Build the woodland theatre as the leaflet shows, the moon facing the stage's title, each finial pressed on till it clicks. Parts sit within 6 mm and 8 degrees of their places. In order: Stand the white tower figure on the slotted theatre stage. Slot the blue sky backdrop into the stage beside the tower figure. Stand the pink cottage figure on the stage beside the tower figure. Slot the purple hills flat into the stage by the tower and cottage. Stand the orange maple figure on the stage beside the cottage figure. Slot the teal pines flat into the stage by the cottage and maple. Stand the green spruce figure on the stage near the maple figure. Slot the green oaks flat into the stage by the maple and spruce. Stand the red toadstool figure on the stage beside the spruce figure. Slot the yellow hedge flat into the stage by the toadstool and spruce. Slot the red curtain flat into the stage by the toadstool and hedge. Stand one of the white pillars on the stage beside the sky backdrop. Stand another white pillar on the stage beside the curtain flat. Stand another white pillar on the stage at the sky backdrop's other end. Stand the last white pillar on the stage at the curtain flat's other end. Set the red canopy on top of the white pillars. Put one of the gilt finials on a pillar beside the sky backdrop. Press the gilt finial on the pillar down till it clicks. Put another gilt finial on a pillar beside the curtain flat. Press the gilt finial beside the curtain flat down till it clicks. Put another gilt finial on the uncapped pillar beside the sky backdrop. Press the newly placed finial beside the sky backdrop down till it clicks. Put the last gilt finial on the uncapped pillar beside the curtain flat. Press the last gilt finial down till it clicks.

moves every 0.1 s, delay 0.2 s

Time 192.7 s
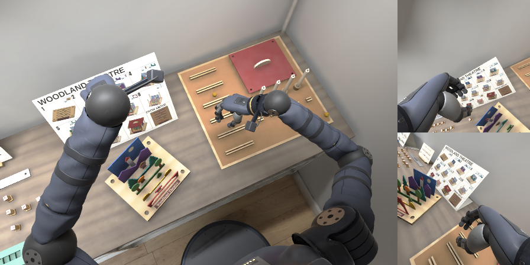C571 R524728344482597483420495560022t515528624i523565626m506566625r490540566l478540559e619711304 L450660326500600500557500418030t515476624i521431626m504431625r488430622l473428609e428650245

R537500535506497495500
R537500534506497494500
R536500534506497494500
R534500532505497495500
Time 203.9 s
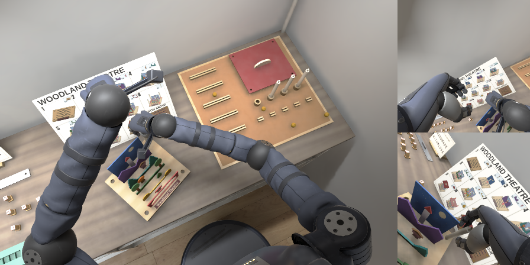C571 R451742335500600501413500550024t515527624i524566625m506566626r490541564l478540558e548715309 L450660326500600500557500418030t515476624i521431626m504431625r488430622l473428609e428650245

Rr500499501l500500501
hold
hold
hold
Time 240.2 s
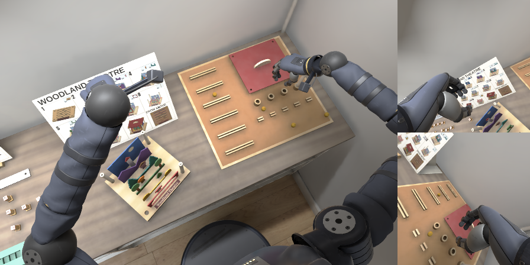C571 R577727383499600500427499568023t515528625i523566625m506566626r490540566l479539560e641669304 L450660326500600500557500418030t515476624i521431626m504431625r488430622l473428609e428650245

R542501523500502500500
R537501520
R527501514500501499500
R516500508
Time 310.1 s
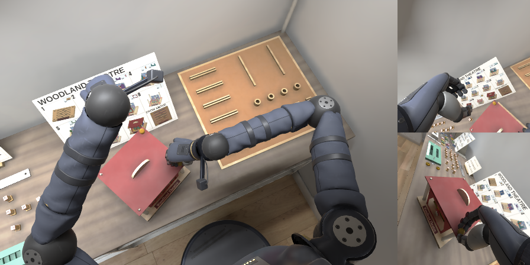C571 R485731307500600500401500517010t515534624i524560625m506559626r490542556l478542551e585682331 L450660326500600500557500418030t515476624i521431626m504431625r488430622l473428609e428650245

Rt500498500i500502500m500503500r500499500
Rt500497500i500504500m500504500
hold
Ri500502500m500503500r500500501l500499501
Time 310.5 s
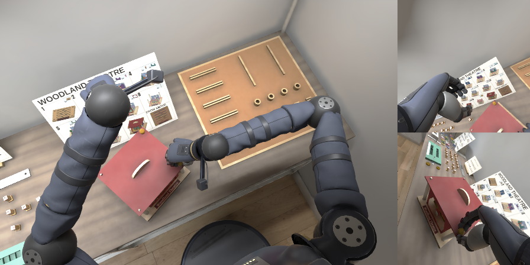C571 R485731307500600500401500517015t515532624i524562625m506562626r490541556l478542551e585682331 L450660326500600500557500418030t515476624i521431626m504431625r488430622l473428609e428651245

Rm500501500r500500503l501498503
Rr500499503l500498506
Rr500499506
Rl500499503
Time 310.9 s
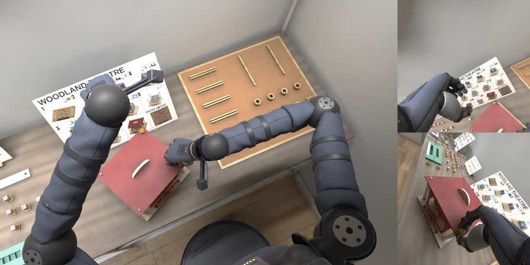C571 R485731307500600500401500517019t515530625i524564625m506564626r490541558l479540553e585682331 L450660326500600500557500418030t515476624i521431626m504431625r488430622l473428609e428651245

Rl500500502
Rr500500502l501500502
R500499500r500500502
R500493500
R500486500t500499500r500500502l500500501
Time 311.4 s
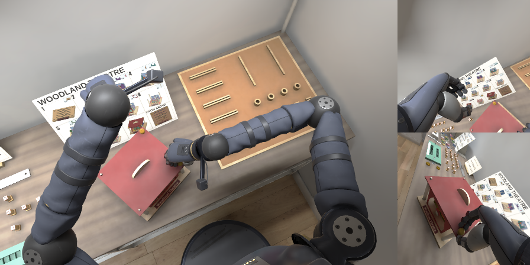C571 R485731307500600500401500517019t515530625i524564625m506564626r490540564l479539558e585682331 L450660326500600500557500418030t515476624i521431626m504431625r488430622l473428609e428651245

R500476500
R503470502
R516481511500495500500
R531497523500490500500
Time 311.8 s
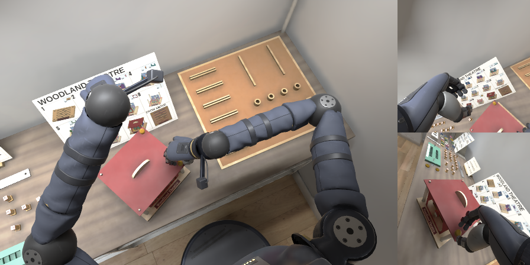C571 R484725307500600500401500517019t515530625i524564625m506564626r491540566l479539559e584679331 L450660326500600500557500418030t515476624i521431626m504431625r488430622l473428609e428651245

R539509529500488500500
R541515530500488500500
R540517530500488500500
R539517530500487499500
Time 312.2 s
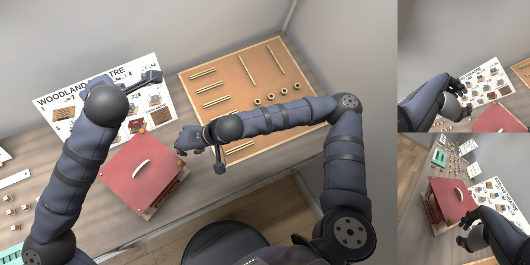C571 R498723317500600500400500503020t515529625i524564625m506564626r490540566l479539559e604676328 L450660326500600500557500418030t515476624i521431626m504431625r488430622l473428609e428651245

R540517528500487499500
R541516527500488500500
R543516525500488500500e526495486
R545516523500487500500
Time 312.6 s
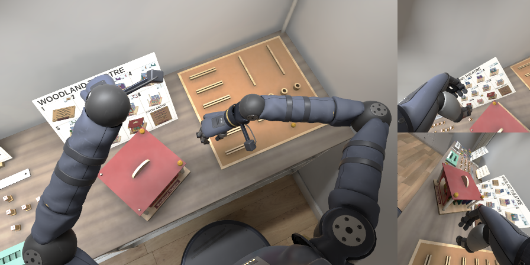C571 R516730330500600500401500484020t515529625i524564625m506564626r490540566l479539559e618676321 L450660326500600500557500418030t515476624i521431626m504431625r488430622l473428609e428651245

R545515521500488500500
R546515519500488499500
R546515517501488499500
R547515515501489500500
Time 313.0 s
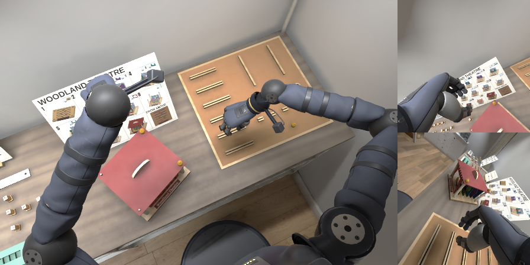C571 R533736339500600500405500469020t515529625i524564625m506564626r490540566l479539559e625675317 L450660326500600500557500418030t515476624i521431626m504431625r488430622l473428609e428651245

R549514513500489500500
R550513511500489500500
R549514510500489500500
R549514510500489499500
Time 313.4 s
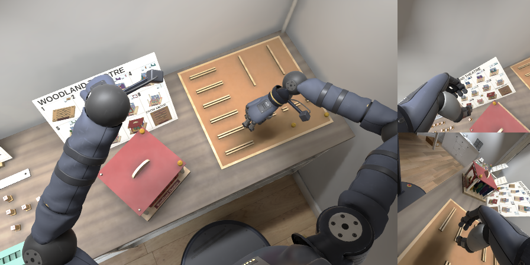C571 R557743346500600500413500451020t515529625i524564625m506564626r490540566l479539559e633674311 L450660326500600500557500418030t515476624i521431626m504431625r488430622l473428609e428651245

R549514510500490499500
R548513510500490499500
R546513510500490499500
R540511509500491500500
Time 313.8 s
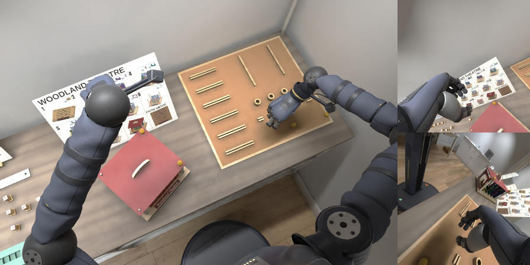C571 R579749351500600500421500438020t515529625i524564625m506564626r490540566l479539559e636673308 L450660326500600500557500418030t515476624i521431626m504431625r488430622l473428609e428651245

R529508506500494500500
R517505503501496499500
R508502501
hold
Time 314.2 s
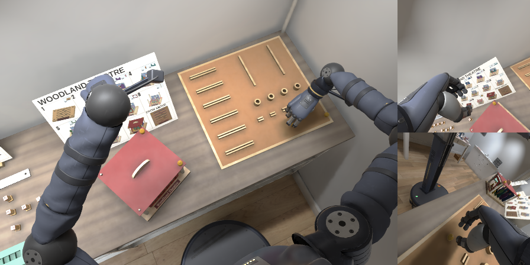C571 R594754354500600500429500430020t515529625i524564625m506564626r490540566l479539559e635674308 L450660326500600500557500418030t515476624i521431626m504431625r488430622l473428609e428651245

R500500500500500500500
hold
hold
R498505500
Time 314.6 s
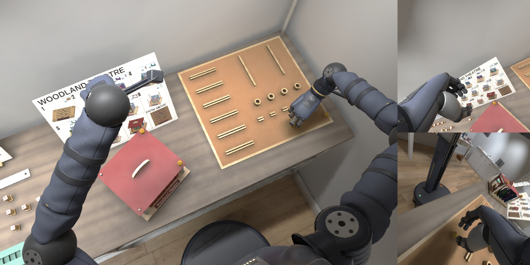C571 R595754354500600500430500429020t515529625i524564625m506564626r490540566l479539559e635674308 L450660326500600500557500418030t515476624i521431626m504431625r488430622l473428609e428651245

R497511500
R498518499e493504507
R499522499
R499520500500500500500
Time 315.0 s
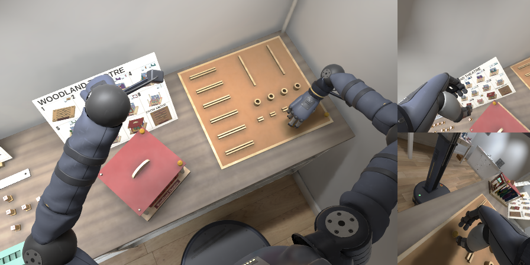C571 R595757354500600500430500429020t515529625i524564625m506564626r490540566l479539559e635676309 L450660326500600500557500418030t515476624i521431626m504431625r488430622l473428609e428651245

R500515499
R500507500
hold
hold
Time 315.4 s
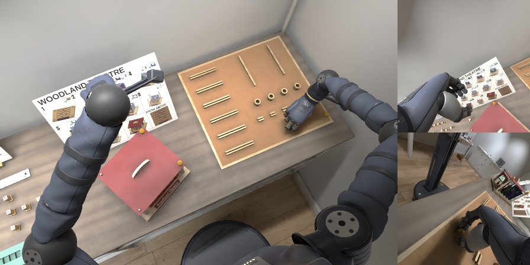C571 R594765354500600500430500429020t515529625i524564625m506564626r490540566l479539559e632678311 L450660326500600500557500418030t515476624i521431626m504431625r488430622l473428609e428650245

Rt500505500i500496500m500495500
R500500500t500506500m500494500
Ri500495500m500494500
Rt500501500i500495500m500499499
Rt500503499i499499500m500498499
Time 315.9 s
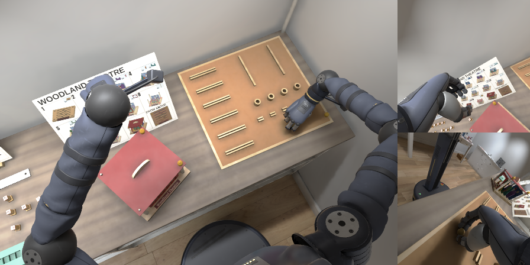C571 R594765354500600500430500429013t515533625i524561625m506560626r490540566l479539559e631678311 L450660326500600500557500418030t515476624i521431626m504431625r488430622l473428609e428650245

Rt501509497i499498499m500496498r500501499l500500499
Rt502514496i499497498m500494498r500500497l501500497
Rt501511497m500495498
Rt501509497r500500497
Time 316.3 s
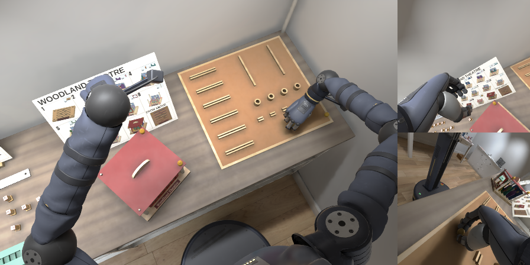C571 R594765354500600500430500429011t515533625i524560626m506560626r491540566l479539559e631678311 L450660326500600500557500418030t515476624i521431626m504431625r488430622l473428609e428650245

Ri499495499m500494498r500500497l501500498
Rl500500498
Rt501510498r499500497l500500498
Rt501510497r499500497l500500498
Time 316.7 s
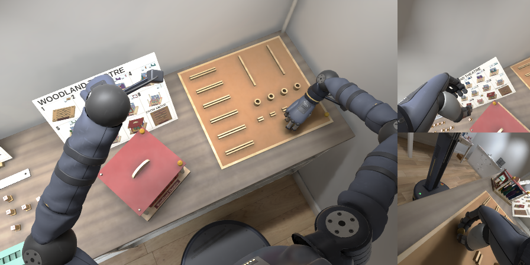C571 R594765354500600500430500429010t515534624i524560625m506559626r491540562l479539556e631678311 L450660326500600500557500418030t515476624i521431626m504431625r488430622l473428609e428650245

R500499500t501511497l500501498
R500493500i499495498r500501497l500501498
R499485500m499494497l500501498
R495475498500501500500
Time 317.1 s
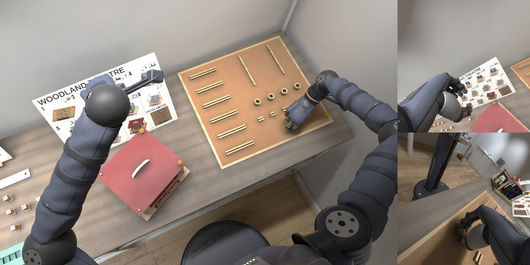C571 R594765354500600500430500429010t515534624i524560626m507559626r490540559l479540553e632678311 L450660326500600500557500418030t515476624i521431626m504431625r488430622l473428609e428650245

R488468496500502500500t501512496r500501499l500501499
R472472491500505500500r500502499l500501499
R457482485500508500500
R450487484500509500500
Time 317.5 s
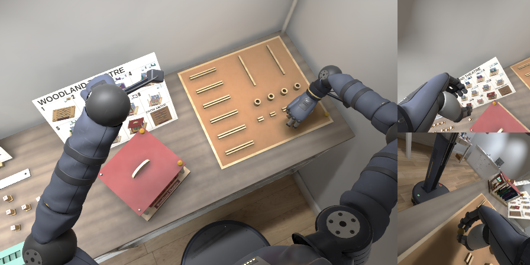C571 R590754353500600500428500431009t515535624i524560625m506559625r490541557l478541552e635673309 L450660326500600500557500418030t515476624i521431626m504431625r488430622l473428609e428650245

R449488484500510501500t501512496i498494498
R449488484500510501500
R450487483499509500500
R450487483500509500500
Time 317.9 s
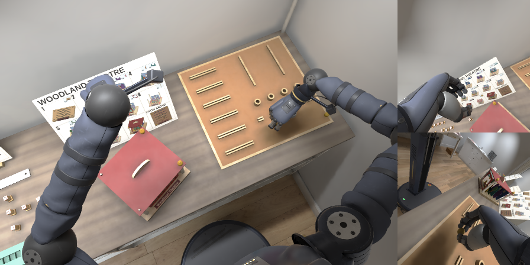C571 R571748347501600500420501440009t515535624i524560625m506559625r490542556l478541551e636673309 L450660326500600500557500418030t515476624i521431626m504431625r488430622l473428609e428650245

R450487484500510501500e489501510
R450488484500510501500
R450488484500509500500
R450488483500509500500
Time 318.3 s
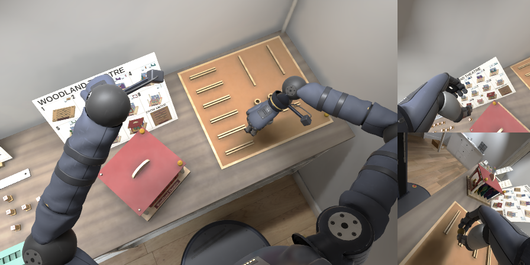C571 R547742339500600500411500454009t515535624i523560625m506559625r490542556l478541551e630674314 L450660326500600500557500418030t515476624i521431626m504431625r488430622l473428609e428650245

R450487484500510501500
R450487484500510501500
R450488483500510500500e469502518
R450488483500510500500e466500518
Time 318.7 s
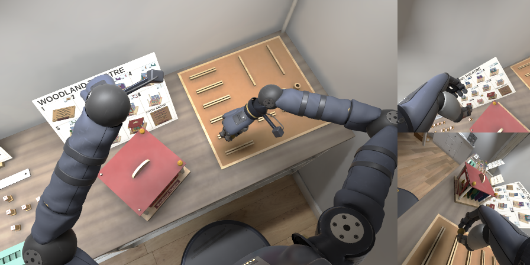C571 R527737333500600500406500465009t515535624i523560625m506559625r490542556l478541551e622677319 L450660326500600500557500418030t515476624i521431626m504431625r488430622l473428609e428650245

R450487484500509500500e462501517
R450487484500509500500e459502515
R450487484500510501500e456501513
R450488483500510501500e454500511
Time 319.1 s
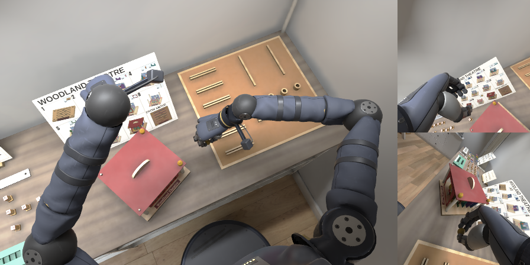C571 R505732325501600500402501479009t515535624i523560625m506559625r490542556l478541551e607678327 L450660326500600500557500418030t515476624i521431626m504431625r488430622l473428609e428651245

R450488483500510500500e452497509
R450487484500510500500
R450487484500509500500
R450487483500509501500t500512497i499493498
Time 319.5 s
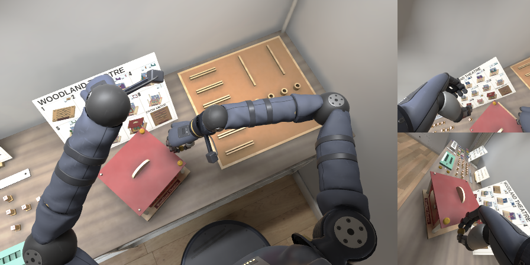C571 R480726317501600500400501495009t515535624i523560625m506559625r490542556l478541551e580677332 L450660326500600500557500418030t515476624i521431626m504431625r488430622l473428609e428651245

R451488483500510501500
R451488484500510500500
R450487484501509500500e447489487
R450487483501509501500
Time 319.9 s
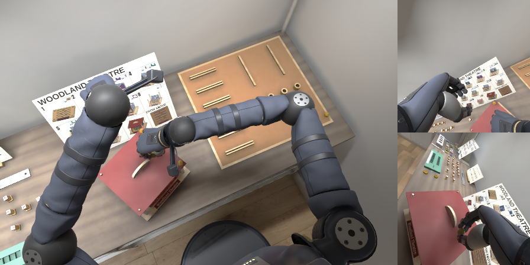C571 R458721310500600499400501510010t514534625i523560625m506559625r490542556l478541551e556676329 L450660326500600500557500418030t515476624i521431626m504431625r488430622l473428609e428651245

R450487483501509501500
R450489484500510500500
R452493484500509500500
R460508487500507501500
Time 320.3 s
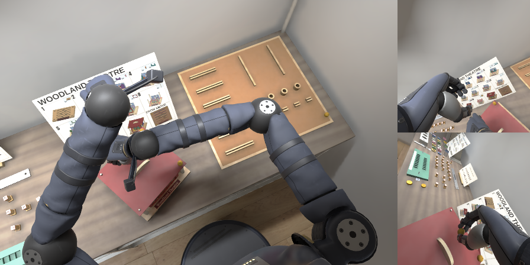C571 R439716303500600500402500521009t514534625i523559625m506559625r490542556l478541551e539672323 L450660326500600500557500418030t515476624i521431626m504431625r488430622l473428609e428651245

R470522491501506501500
R485524495e485509486
R496518499e497506496
R501510501500500501500
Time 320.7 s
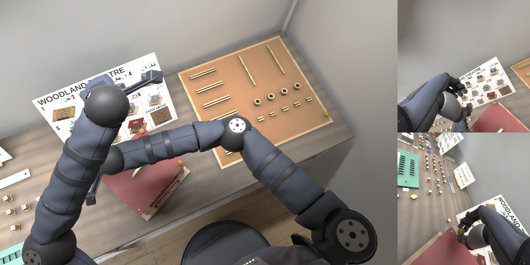C571 R420720297501600500406501533009t514534625i523559625m506559625r490542556l478541551e521674309 L450660326500600500557500418030t515476624i521431626m504431625r488430622l473428609e428650245

hold
hold
hold
hold
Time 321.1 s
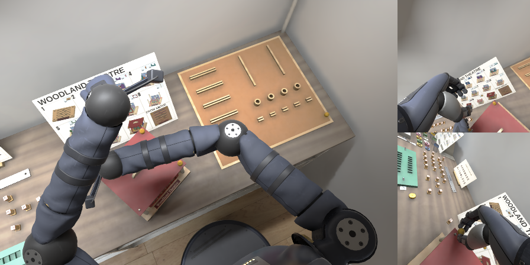C571 R420723297500600500406500534009t514534625i523559625m506559625r490542556l478541551e521675309 L450660326500600500557500418030t515476624i521431626m504431625r488430622l473428609e428651245

R500500500
hold
hold
hold
R500504499
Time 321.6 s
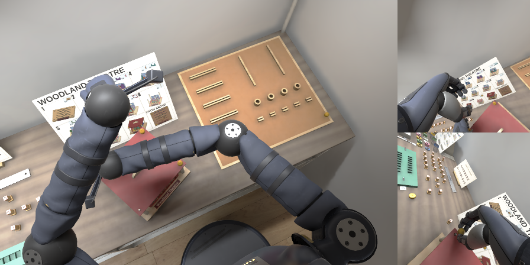C571 R420723297500600500406500534009t514534625i523559625m506559625r490542556l478541551e521675309 L450660326500600500557500418030t515476624i521431626m504431625r488430622l473428609e428651245

R501508499500500501500
R501510500500500502500
R501509501
R501507500
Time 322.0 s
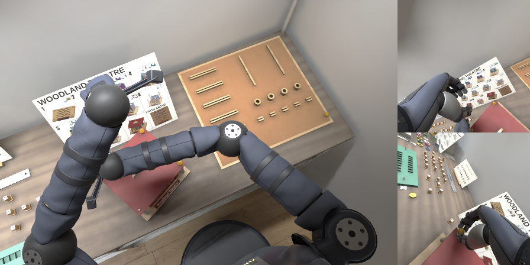C571 R420726297499600500406499534009t514534625i523559625m506559625r490542556l478541551e521676309 L450660326500600500557500418030t515476624i521431626m504431625r488430622l473428609e428651245

R500504500
R500502500
R500502500
R500502500
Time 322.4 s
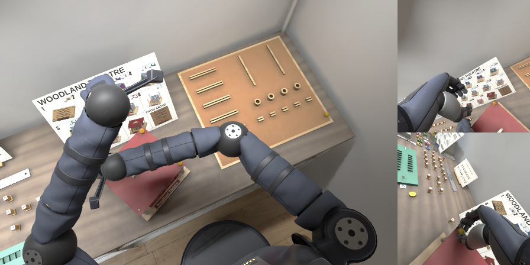C571 R420728297498600500406498534009t514534625i523559625m506559625r490542556l478541551e522678310 L450660326500600500557500418030t515476624i521431626m504431625r488430622l473428609e428651245

R500502500
R500503500t502513496m500495499
R500503500
hold
